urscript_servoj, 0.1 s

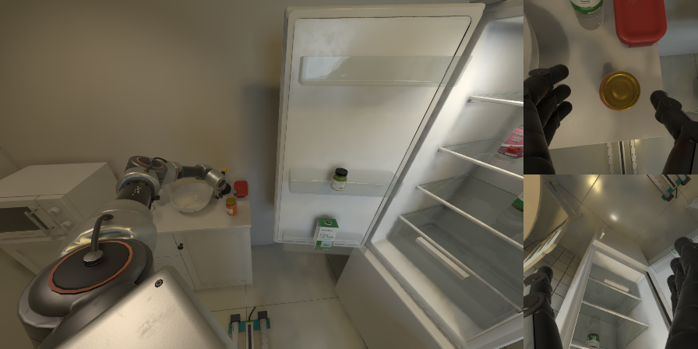R joints 144 44 -112 107 130 -97 -32, 496 -271 638, 0 0 -100, 0 100 0, 126, tips 0 -75 145, 23 74 147, 0 74 147, -23 74 147. L joints 75 69 -110 54 -93 29 -57, 600 733 158, 44 33 -84, 59 -80 0, 88, tips 0 54 145, 23 -52 147, 0 -52 147, -23 -52 147. Torso joints 867. Head 40 33. Camera 118 57 818, 64 54 -54, 64 -77 0
servoj([2.5120, 0.7730, -1.9491, 1.8700, 2.2765, -1.6933, -0.5574]) # right
rq_move(0) # right
set_thumb([0.000, -0.075, 0.145]) # right
set_index([0.023, 0.074, 0.147]) # right
set_middle([0.000, 0.074, 0.147]) # right
set_ring([-0.023, 0.074, 0.147]) # right
servoj([1.3085, 1.1990, -1.9239, 0.9411, -1.6314, 0.5077, -0.9888]) # left
rq_move(77) # left
set_thumb([0.000, 0.054, 0.145]) # left
set_index([0.023, -0.052, 0.147]) # left
set_middle([0.000, -0.052, 0.147]) # left
set_ring([-0.023, -0.052, 0.147]) # left
set_torso([0.867])
set_head([0.6991, 0.5747])

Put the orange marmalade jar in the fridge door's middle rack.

servoj([2.5107, 0.7718, -1.9494, 1.8678, 2.2760, -1.6933, -0.5585]) # right
servoj([1.2555, 1.1407, -1.9043, 0.8553, -1.5593, 0.4922, -1.0476]) # left
rq_move(75) # left
set_thumb([0.000, 0.055, 0.145]) # left
set_middle([0.000, -0.053, 0.147]) # left
